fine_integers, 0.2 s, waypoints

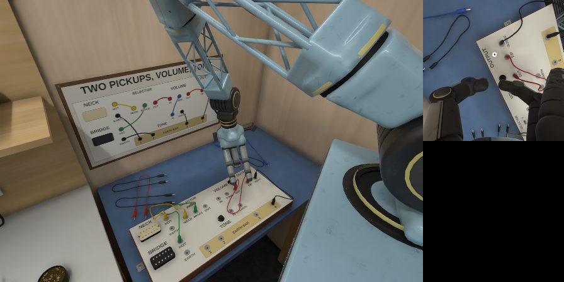R 474 -291 129, -15 -11 -98, -65 76 1, 18, tips 0 -22 158, 30 119 162, 0 20 160, -30 125 157. Base. Camera 182 341 724, 44 -68 -59, -84 -55 2
47362,-29112,12888,10328,-27687,796,1830,0,-2206,15817,3034,11864,16224,0,1954,15986,-3034,12477,15688,0,0,0

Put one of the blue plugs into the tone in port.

46818,-31065,12995,12818,-26874,942,1801,0,-2186,15815,3034,12430,15655,0,1937,15984,-3034,12407,15735,-4,-3,0
